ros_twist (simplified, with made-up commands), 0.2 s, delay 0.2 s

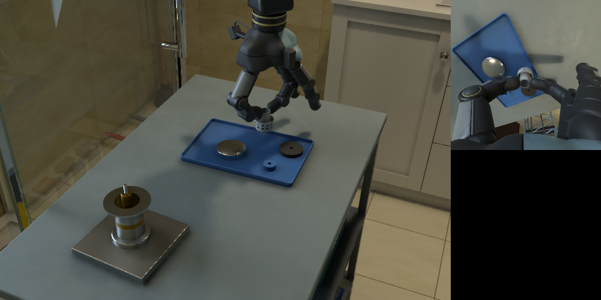R 720 -98 913, 0 -1 -100, -36 -93 0, 16, tips 0 -22 158, 30 104 172, 0 17 160, -30 104 172. Camera 289 726 1462, 44 -70 -57, -85 -53 0

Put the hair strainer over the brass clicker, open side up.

twist: {linear: {x: -0.001, y: 0.001, z: 0.002}, angular: {x: 0.00, y: 0.00, z: 0.00}}
gripper: {position: 0.001}
thumb: {thumb_x: 0.000, thumb_y: 0.000, thumb_z: 0.000}
index: {index_x: 0.000, index_y: -0.020, index_z: 0.005}
middle: {middle_x: 0.000, middle_y: 0.000, middle_z: 0.000}
ring: {ring_x: 0.000, ring_y: -0.019, ring_z: 0.006}
